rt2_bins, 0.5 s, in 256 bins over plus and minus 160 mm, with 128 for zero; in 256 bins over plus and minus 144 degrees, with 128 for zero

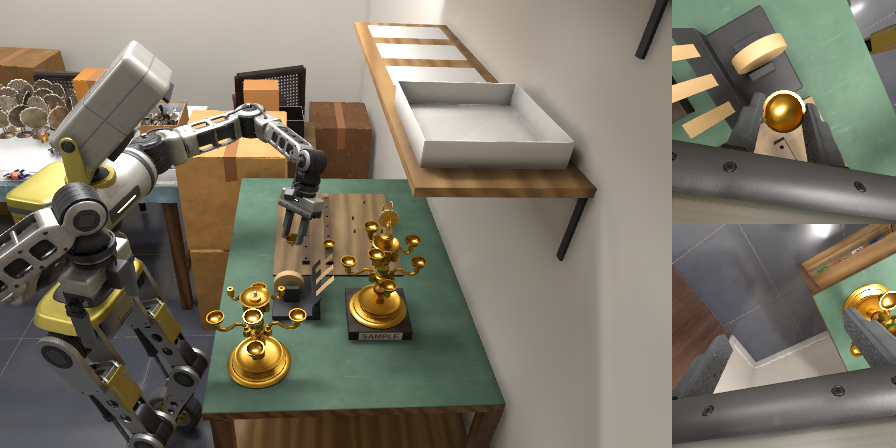R 280 -319 348, 0 0 -100, 0 100 0, 110. L 440 194 164, -15 -33 -93, -90 44 -1, 37. Base. Camera 735 -818 966, -14 80 -58, 98 21 5

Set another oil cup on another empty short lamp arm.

0 128 128 128 128 128 128 0 100 47 172 129 127 112 192 128 128 128
